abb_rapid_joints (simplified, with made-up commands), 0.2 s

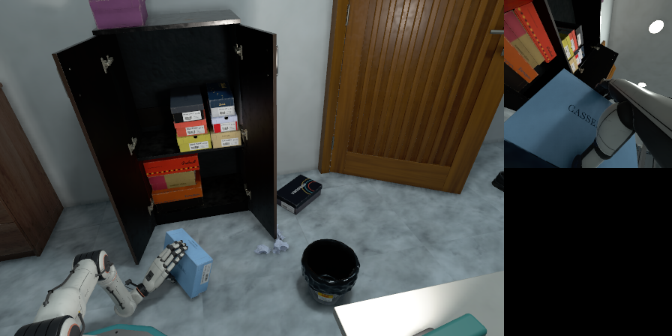R joints -20 104 65 103 -123 33, 709 -19 113, 69 -61 -39, 29 -26 92, 136, tips 21 -46 154, 30 173 159, 5 172 161, -18 172 158, -40 165 132. Torso joints 25. Base. Camera -228 -532 1315, 82 11 -56, 11 -99 -5
MoveAbsJ [-20.5,104.2,65.2,102.9,-123.1,33.3], v10, fine, tool0;
g_MoveTo 136.3;
Set_thumb [20.8,-46.0,153.8];
Set_index [29.8,173.1,158.8];
Set_middle [5.4,172.4,161.1];
Set_ring [-18.3,171.7,158.3];
Set_little [-39.7,164.9,132.1];
Set_torso [25.2];
Set_base [0.0,0.0,0.0];

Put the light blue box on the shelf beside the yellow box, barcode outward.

MoveAbsJ [-20.4,104.3,65.0,102.9,-123.2,33.3], v10, fine, tool0;
g_MoveTo 136.0;
Set_thumb [20.8,-49.9,150.4];
Set_index [29.8,176.0,155.6];
Set_middle [5.4,175.4,157.9];
Set_ring [-18.3,174.6,155.3];
Set_little [-39.7,168.0,129.2];
Set_base [0.2,0.1,0.0];
